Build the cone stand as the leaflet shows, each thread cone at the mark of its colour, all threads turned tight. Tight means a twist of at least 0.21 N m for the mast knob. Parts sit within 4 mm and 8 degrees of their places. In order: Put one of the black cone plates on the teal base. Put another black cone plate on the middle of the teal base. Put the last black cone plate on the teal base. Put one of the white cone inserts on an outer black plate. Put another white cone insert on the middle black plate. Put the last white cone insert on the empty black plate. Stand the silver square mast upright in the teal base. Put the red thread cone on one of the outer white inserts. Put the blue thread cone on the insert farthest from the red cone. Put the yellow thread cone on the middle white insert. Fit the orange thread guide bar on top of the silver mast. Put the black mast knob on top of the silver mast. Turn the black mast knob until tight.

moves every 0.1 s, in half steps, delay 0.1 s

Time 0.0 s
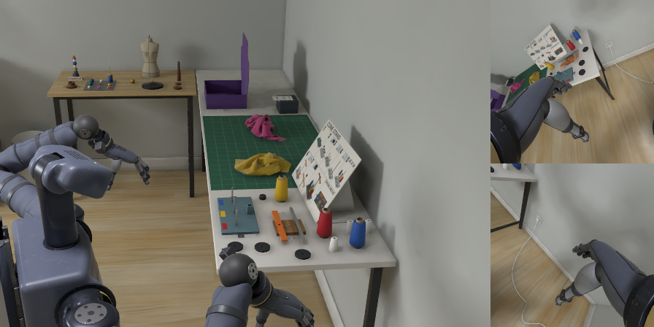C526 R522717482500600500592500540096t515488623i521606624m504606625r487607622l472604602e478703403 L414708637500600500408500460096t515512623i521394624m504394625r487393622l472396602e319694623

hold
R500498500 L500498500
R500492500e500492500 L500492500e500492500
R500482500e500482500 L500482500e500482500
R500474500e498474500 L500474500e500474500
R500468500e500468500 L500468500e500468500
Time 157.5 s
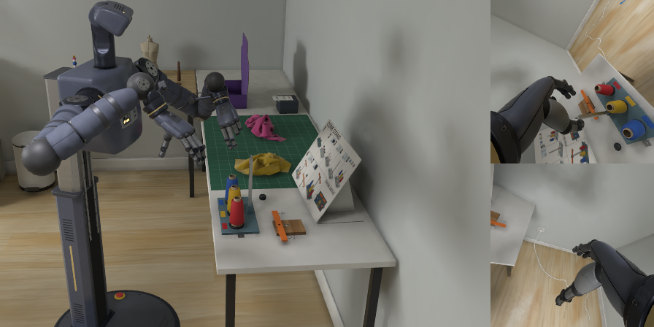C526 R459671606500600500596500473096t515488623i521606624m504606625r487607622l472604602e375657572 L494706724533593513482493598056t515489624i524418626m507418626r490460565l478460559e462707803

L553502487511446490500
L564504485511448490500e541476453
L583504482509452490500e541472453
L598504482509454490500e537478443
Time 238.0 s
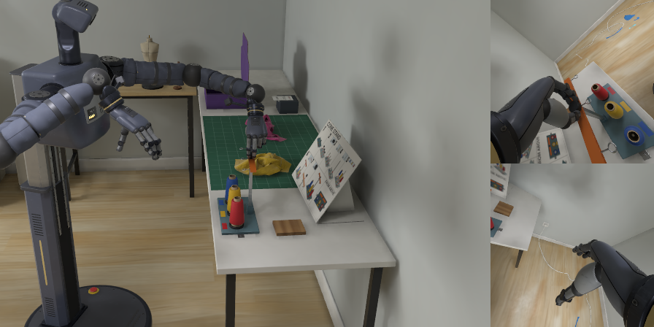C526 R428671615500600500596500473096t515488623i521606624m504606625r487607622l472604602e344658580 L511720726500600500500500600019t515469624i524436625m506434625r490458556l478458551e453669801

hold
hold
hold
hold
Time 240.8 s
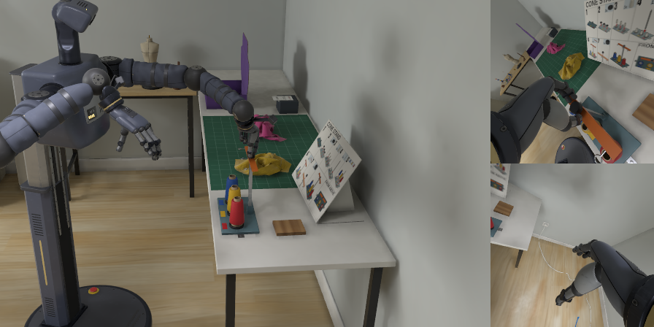C526 R428671615500600500596500473096t515488623i521606624m504606625r487607622l472604602e344657580 L512720727499600500483500401034t515478624i523429625m506429625r490460566l478461560e459662766

L500502502500482500500
hold
hold
Li500501500
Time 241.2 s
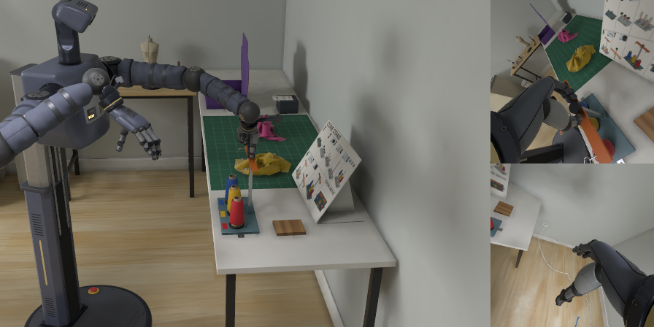C526 R428671615500600500596500473096t515488623i521606624m504606625r487607622l472604602e344657580 L512720727500600500497500400034t515478624i523429625m506429625r490460566l478461560e458661760

L498502500t500495500i500505500m500505500
hold
L500502502i500505500m500505500
Lt500496500i500505500m500505500
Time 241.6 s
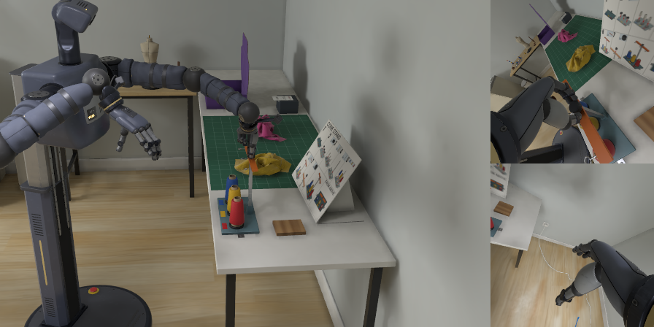C526 R428671615500600500596500473096t515488623i521606624m504606625r487607622l472604602e344657580 L511720727500600500497500400025t515474624i523433625m506433625r490460566l478461560e458661760

Lt500501500i500505500m500505500
Lt500496499i500502499m500502499
Lt501483495i499506498m500505497r500500498l501499498
Lt503472490i498510496m500510495r500500497
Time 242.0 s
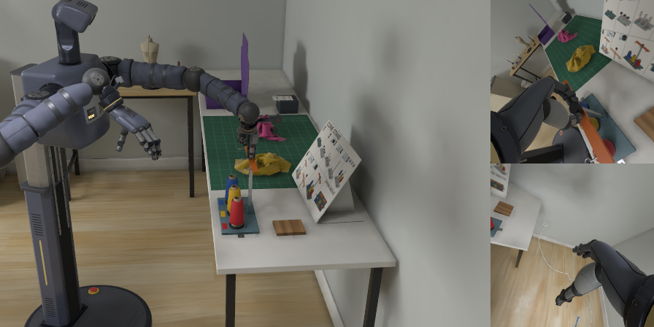C526 R428671615500600500596500473096t515488623i521606624m504606625r487607622l472604602e344657580 L512721727500600500497500400022t515473624i524436625m506436625r490460566l479461559e458662760

Lt503471489i498513495m500512494r500500497l501500497
L500500500500504500500i498514495m499514494r500500497l500500498
L498498500500524500500r500500497l500500498
L498498500500550500500r500500497l501500498
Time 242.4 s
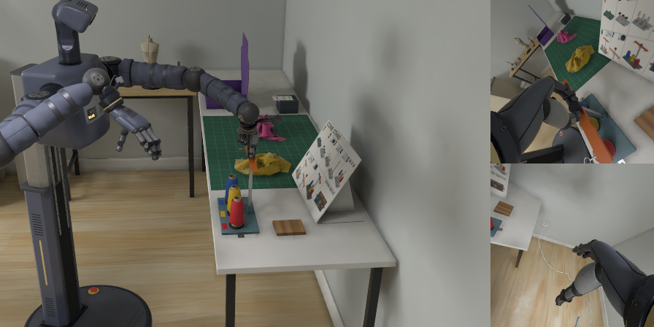C526 R428671615500600500596500473096t515488623i521606624m504606625r487607622l472604602e344657580 L512721727500600500493500400019t516471624i524436625m506436625r490460562l479460556e458662760

Re500502500 L500500502498574500500r500500497l501499498e505474569
L498500501498592500500
L496500501500598500500t502473490r500499497l500500498
L498500500500598500500e490480586
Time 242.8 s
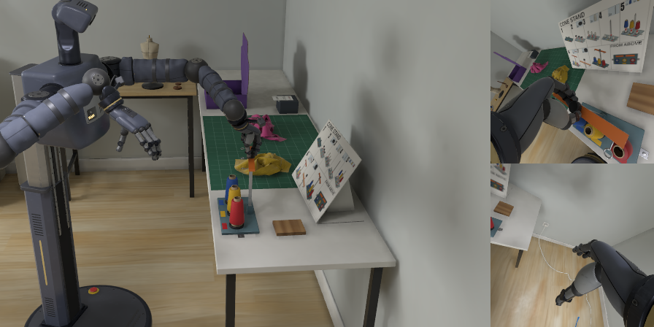C526 R428671615500600500596500473096t515488623i521606624m504606625r487607622l472604602e344657580 L511721727500600500438500422019t516471624i524436625m505436625r490460559l479460554e459657774

L500500500498598500500t501473490l500500498
L500500500498598500500
L500500500498598500500r499499499l500499499e477496581
L500500500498596500500
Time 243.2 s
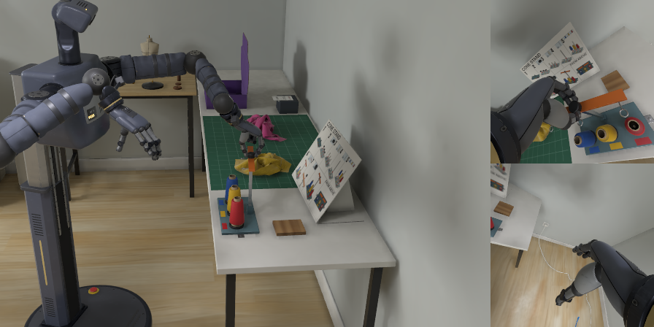C526 R428671615500600500596500473096t515488623i521606624m504606625r487607622l472604602e344657580 L511721726500600500401500485019t516471624i524436625m505436625r490459557l479460552e456655794

L500500500498582500500
L500498500498562500500r500498499l500499499
L502498499500536500500
hold
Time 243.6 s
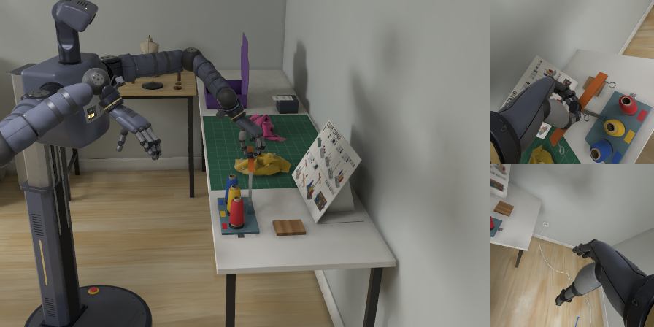C526 R428671615500600500596500473096t515488623i521606624m504606625r487607622l472604602e344657580 L511721727500600500409500541019t516471624i524436625m505436625r490457556l478458551e451655806

hold
hold
L500500502498496500500t500479493i499511497m501510496
L500500502500494500500t500493498i500504499m500503499
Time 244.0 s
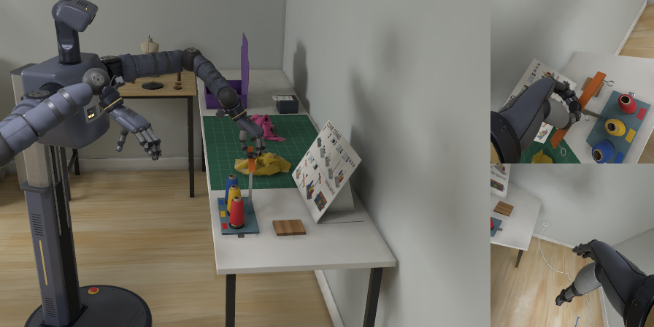C526 R428671615500600500596500473096t515488623i521606624m504606625r487607622l472604602e344657580 L511721726500600500409500541019t516471624i524436625m505436625r490457556l478458550e451655806

L500500500500492500500t500501500i500499500m500499500e501492496
L500498498500486500500t500502500i499498500m499498500
L500494500500472500500t500503500i499497500m500497500
L500488500500456500500t500503500i500496500m500496500
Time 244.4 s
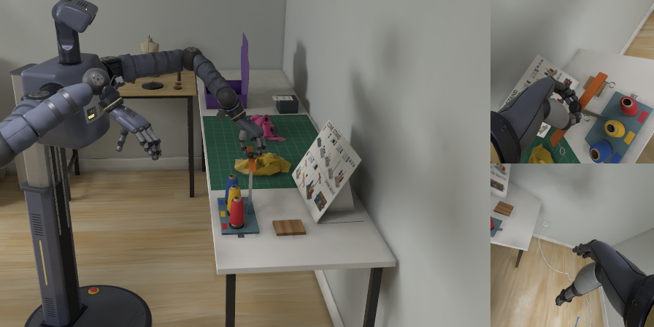C526 R428671615500600500596500473096t515488623i521606624m504606625r487607622l472604602e344657580 L511720726500600500405500532024t516473624i524434625m505434625r490457556l478458550e451654805

L498486500502436500500t500504500i500495500m500496500r500502504l500502504
L499488498502422500500m501497500r500501503l500501503e522492439
L500498498500418500500r500502506l501502505e522494429
L500510498500418500500m501499500r500501504l501501503
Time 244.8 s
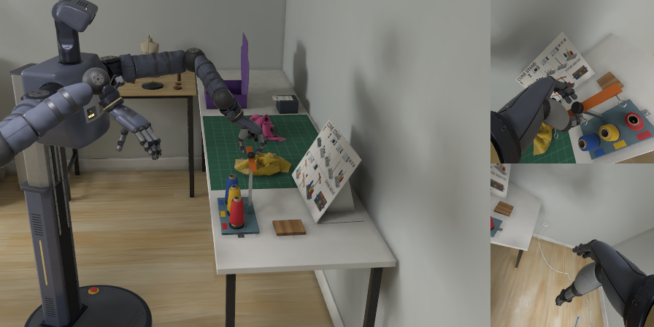C526 R428670615500600500596500473096t515488623i521606624m504606625r487607622l472604602e344657580 L511718726500600500402500482033t515477624i523429625m506430625r490458559l478460554e454653797

L500514500502430500500r500500504
L500514502502446500500r500500502l500500502
L500508502500470500500r500500502
Lr500500502l500500502
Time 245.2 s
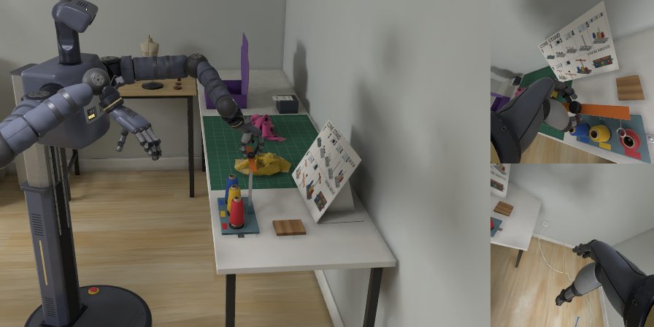C526 R428671615500600500596500473096t515488623i521606624m504606625r487607622l472604602e344657580 L511721726500600500421500439034t515478624i523429625m506429625r490459564l478461557e458655784

Lr500500502
Ll501500502
Lt500497500i500503500m500504500r500501501
Lt500496500i500504500
L502498500i500504500m500505500
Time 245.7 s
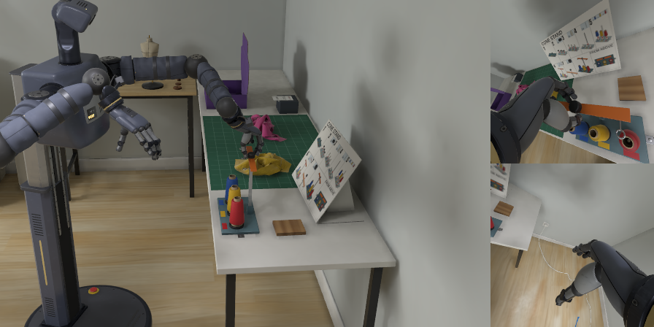C526 R428671615500600500596500473096t515488623i521606624m504606625r487607622l472604602e344657580 L511721726500600500422500438032t515477624i523430625m506430625r490459566l479461560e458656783

Lt500497500i500504500m500505500
Li500504500m500505500
Lt499502500i500504500m500501500
Li500504500m500499500
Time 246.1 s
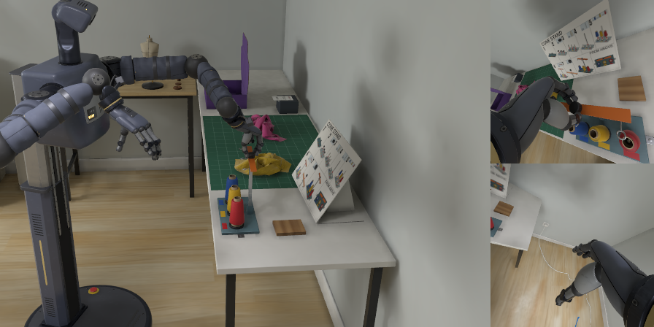C526 R428671615500600500596500473096t515488623i521606624m504606625r487607622l472604602e344657580 L511720726500600500421500438024t516474624i523435625m506435625r490460566l479461560e458656783

Li500505500
Li500505500
Lt501494499i500502499m500503499
L500500500500504500500t501485497i499504498m500507497r500500497l500500497
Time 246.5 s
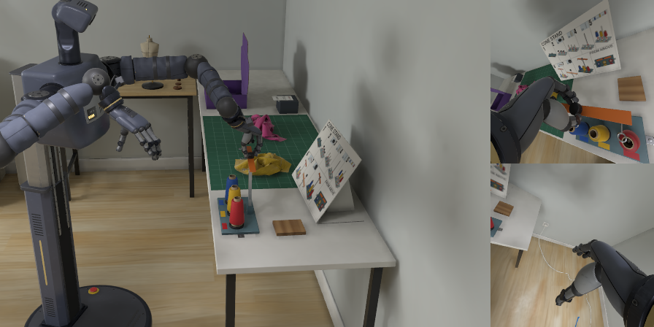C526 R428671615500600500596500473096t515488623i521606624m504606625r487607622l472604602e344657580 L511720726500600500421500438025t515477624i524439626m506434626r490460566l479461560e458656783

L500500502500522500500t502481496i499506498m500508497e498492516
L500500502500544500500i498509497m500508497r500500497
L498500501500562500500t501482495i498510496m499509497r500500497l501499497
L497500503500572500500i498511496r500500497e484494564
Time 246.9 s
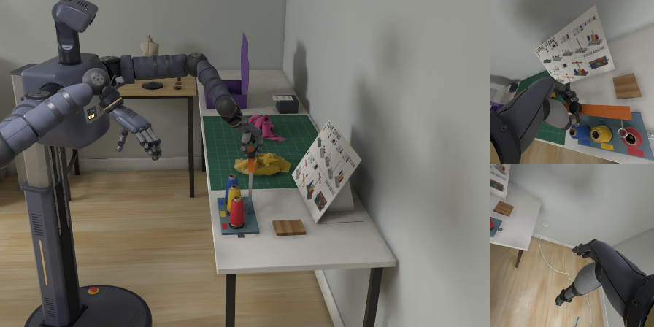C526 R428671615500600500596500473096t515488623i521606624m504606625r487607622l472604602e344657580 L511721726500600500412500453021t516473624i524438626m507437625r490460563l479461557e457654787

L499500504500570500500t500479493i498512495m499509496r500500497l501499498
L500500502500564500500t500476492i498513496m500510496r500500497l500500498
L498500500498554501500t500474491i498515495m500511495l500500498
L498500500498548501500r500499498l500500498e488496530
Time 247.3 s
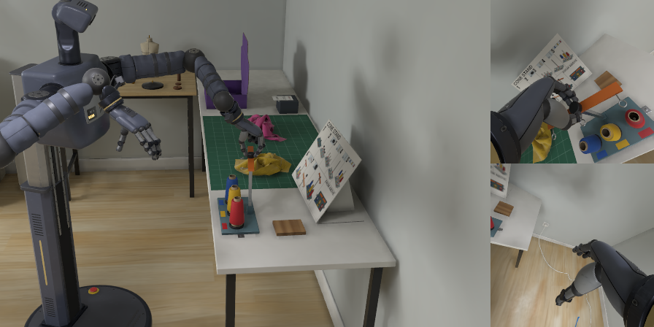C526 R428671615500600500596500473096t515488623i521606624m504606625r487607622l472604602e344657580 L511721727500600501400500503019t517472624i523438625m505438625r490460560l479460554e454654800

L500500500498540500500t498475491i498516494r500499498l500499498
L500500500500534500500
L498500500500530500500
L498500500498528500500t496476491m500512495r499499499l500499499
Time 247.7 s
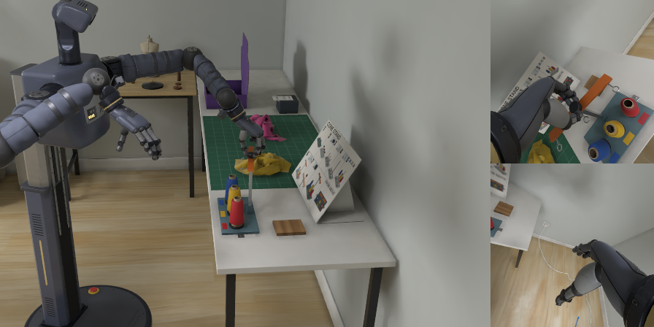C526 R428671615500600500596500473096t515488623i521606624m504606625r487607622l472604602e344657580 L511721727500600500406500533019t519471624i524438625m505438625r491459557l479459551e451654805

L498498500498528500500
L498498500500528500500
L498498500500530500500t495476491r500498499
L498498500500530500500
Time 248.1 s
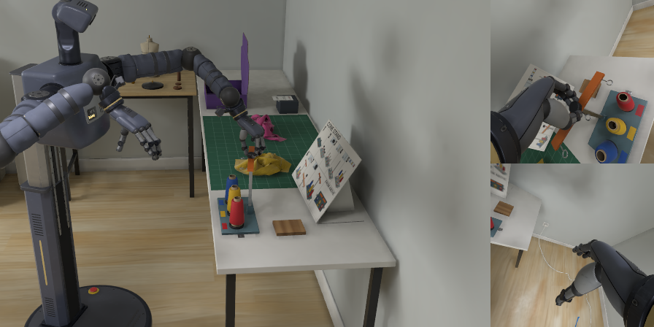C526 R428671615500600500596500473096t515488623i521606624m504606625r487607622l472604602e344657580 L511721727500600500415500552018t519471624i525438625m505438625r490458556l478458551e450655807

L500498500500528500500
L498498500500528500500t494476491
L498498500498530500500e500504502
L498498500498530500500t492476491
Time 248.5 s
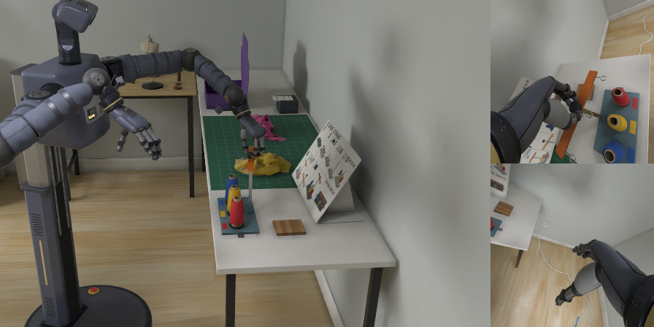C526 R428671615500600500596500473096t515488623i521606624m504606625r487607622l472604602e344657580 L511721727500600500428500569018t519471624i525438625m505438625r490457555l478458550e450656808

L498498500500530500500
L498498500500530500500
L498498500500526500500t490476491m501511495
L500500502500524500500i497512495m501512494
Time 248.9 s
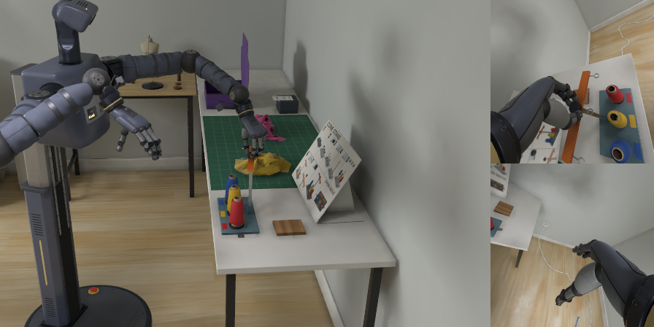C526 R428671615500600500596500473096t515488623i521606624m504606625r487607622l472604602e344657580 L511721726500600500444500583017t519471624i524440625m504438625r490457555l478458550e450658808

L500500502500520500500
L500498502500516500500
Lt489476490
hold
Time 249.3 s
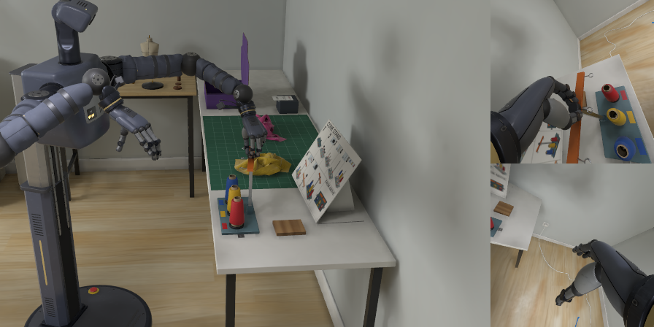C526 R428671615500600500596500473096t515488623i521606624m504606625r487607622l472604602e344657580 L511721726500600500456500590017t520471624i523440625m505438625r490457555l478458550e450660808

Lt487476490
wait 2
Lt492488496i499506498m501507497
Lt501500500i500501500m500501500
Lt500501500i500499500m500499500
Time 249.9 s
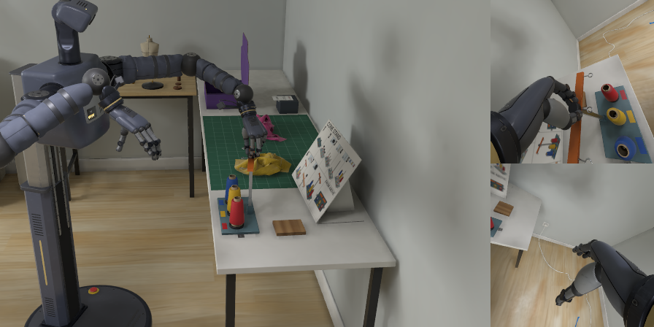C526 R428671615500600500596500473096t515488623i521606624m504606625r487607622l472604602e344657580 L511721726500600500457500590018t520471624i523439625m505437625r490457555l478458550e450660808

Lt499502500i500498500m500497500
L500500502500502500500t498503500i500496500m500496500
Lt497505500i500493500m500495500r500501502l500501501
Lt497504500i500493500m501496500r500502506l501502505
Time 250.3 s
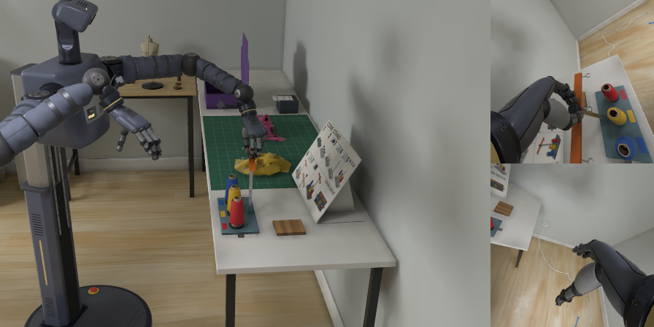C526 R428671615500600500596500473096t515488623i521606624m504606625r487607622l472604602e344657580 L511720727500600500458500591023t520474624i523437625m505434625r490457555l478458550e450660808

Lt497502500m501497500r500501504l500502504
Lr500503504l501501506
Lt498500500r500501505l500501504
L498500500l501501504
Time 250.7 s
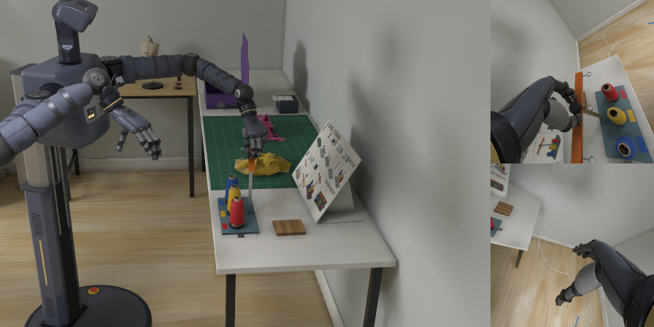C526 R428671615500600500596500473096t515488623i521606624m504606625r487607622l472604602e344657580 L511720727500600500458500591033t517477624i523430625m506430625r490459561l478460556e450661808

Lr500499503l500500502
Lr500500502
L500492500t500504500i500495500m501495500
L500476500
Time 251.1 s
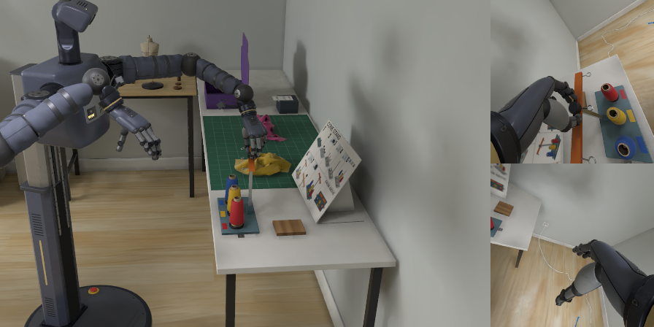C526 R428671615500600500596500473096t515488623i521606624m504606625r487607622l472604602e344657580 L511721726500600500458500591033t515477624i523430625m506429625r490460565l478461559e450661808

L500454500e500476500
L500432500m500499500e497466503
L500414500e498464501
L500402500e499460498
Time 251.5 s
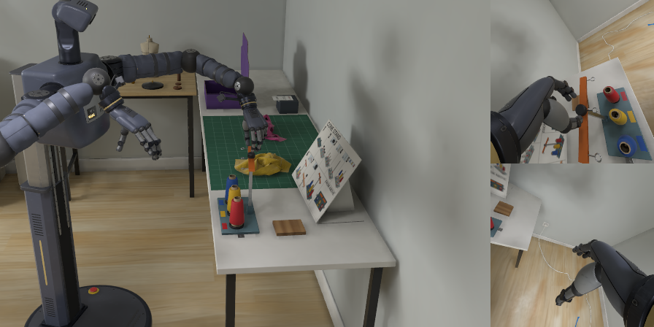C526 R428671615500600500596500473096t515488623i521606624m504606625r487607622l472604602e344657580 L511711727500600500458500591041t515481624i523425625m507425625r490460566l478461559e450656808

L500398500e497458497
L498402500e498460493
L500416500e498468493
L500440500e500476492
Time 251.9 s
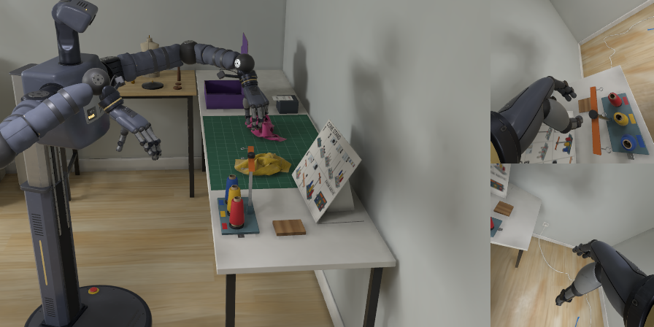C526 R428671615500600500596500473096t515488623i521606624m504606625r487607622l472604602e344657580 L511689727500600500458500591041t515481624i523425625m507425625r490460566l478461559e449647808

L500466500e499486496
Le501494496
hold
hold
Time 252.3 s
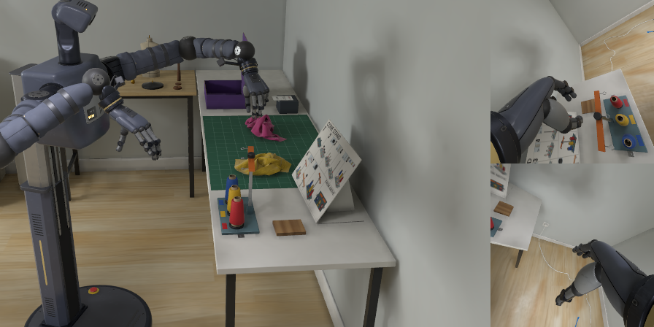C526 R428671615500600500596500473096t515488623i521606624m504606625r487607622l472604602e344657580 L511680726500600500458500591041t515481624i523425625m507425625r490460566l478461559e449644807

hold
hold
hold
hold
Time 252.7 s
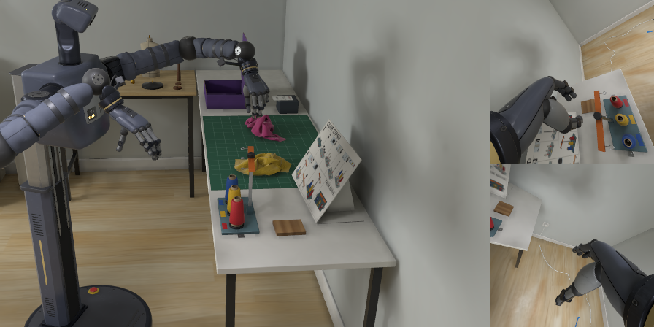C526 R428671615500600500596500473096t515488623i521606624m504606625r487607622l472604602e344657580 L511681727500600500458500591041t515481624i523425625m507425625r490460566l478461559e449644806

hold
hold
hold
hold
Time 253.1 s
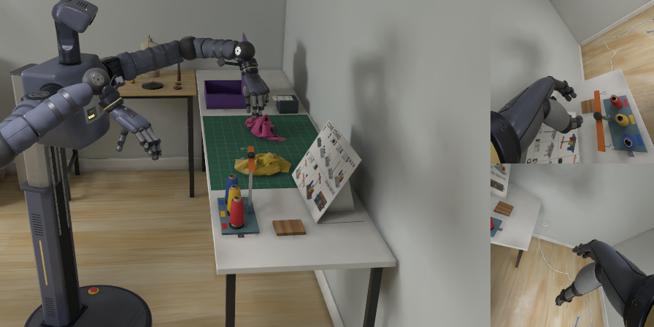C526 R428671615500600500596500473096t515488623i521606624m504606625r487607622l472604602e344657580 L511681726500600500458500591041t515481624i523425625m507425625r490460566l478461559e449644806

done
